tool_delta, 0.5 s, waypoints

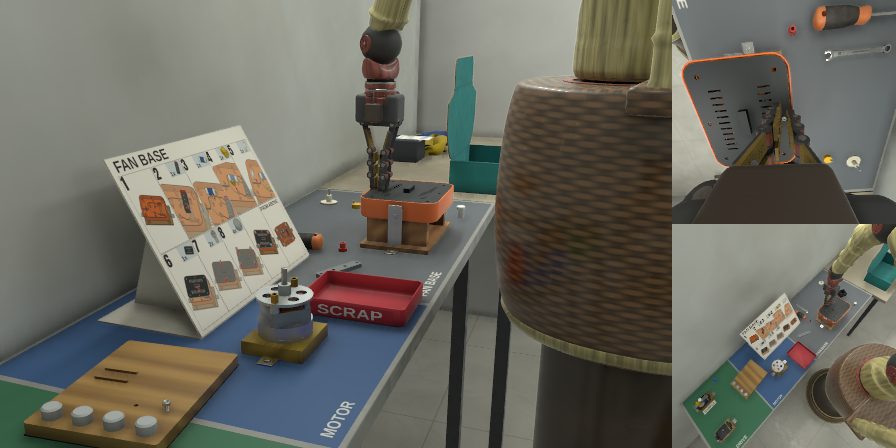R 90 297 1396, 0 100 0, -92 0 40, 7. Base. Camera 414, 0 27 96, 100 0 0

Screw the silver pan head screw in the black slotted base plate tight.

R498503501500500591493
